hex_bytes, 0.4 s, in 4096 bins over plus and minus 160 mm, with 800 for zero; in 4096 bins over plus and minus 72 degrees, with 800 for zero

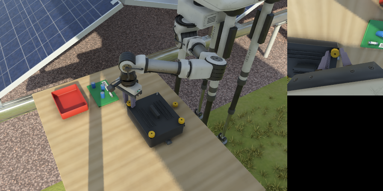R -65 827 793, 0 100 0, -75 0 66, 32. Base. Camera 914, 0 70 71, 100 0 0

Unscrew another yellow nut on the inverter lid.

80080080080380275CDD1800800800
